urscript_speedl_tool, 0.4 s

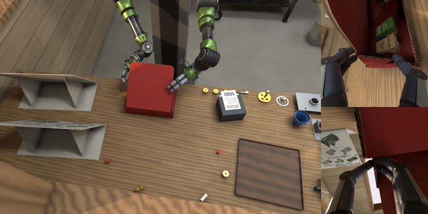R -200 944 699, -3 10 -99, 100 -2 -4, 0, tips 0 -9 144, 12 5 145, -12 5 145. L 20 925 657, -78 49 -39, 16 76 62, 82, tips 0 50 146, 12 -49 147, -12 -48 147. Base. Camera 1057, -4 86 51, 100 4 0

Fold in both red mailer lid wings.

speedl(in_tool([0.000, 0.000, 0.000, 0.00, 0.00, 0.00]), a=5) # right
rq_move(255) # right
set_thumb([0.000, -0.033, 0.015]) # right
set_index([0.000, 0.037, 0.024]) # right
set_middle([0.000, 0.025, 0.013]) # right
speedl(in_tool([-0.003, -0.002, 0.000, 0.00, 0.00, 0.00]), a=5) # left
rq_move(107) # left
set_thumb([0.000, -0.013, 0.000]) # left
set_index([0.000, 0.009, 0.000]) # left
set_middle([0.000, 0.013, 0.000]) # left
set_base([0.000, 0.000, 0.000])
